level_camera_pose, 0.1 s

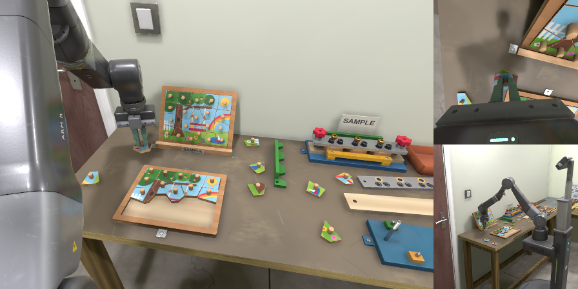R -232 462 625, 0 100 0, 99 0 17, 11. Base. Camera 1331, 1 60 80, 100 -2 0
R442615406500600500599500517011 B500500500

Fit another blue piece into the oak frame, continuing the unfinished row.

R444615403500600500595500533000
